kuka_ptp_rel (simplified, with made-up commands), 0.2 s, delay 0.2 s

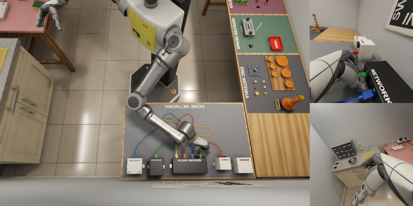R joints -35 109 60 135 -112 70 -40, 491 -338 435, 65 42 -63, 48 -87 -8, 104, tips 9 -10 133, 25 112 135, 7 113 135, -11 113 131. L joints 58 3 114 100 -48 -33 49, 336 733 35, 46 48 -75, 73 -68 2, 6, tips 17 -36 121, 19 -67 123, 7 -48 68, -11 -46 60. Torso joints 731. Base. Camera 614 567 1277, -25 -22 -94, -71 71 2

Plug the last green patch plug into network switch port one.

R: PTP_REL {A1 0.07, A2 -0.05, A3 0.08, A4 0.11, A5 0.05, A6 0.13, A7 0.02}
L: PTP_REL {A1 -1.45, A2 -1.79, A3 -3.09, A4 5.07, A5 4.79, A6 -5.27, A7 -4.43}
L: GRIP(9.6)
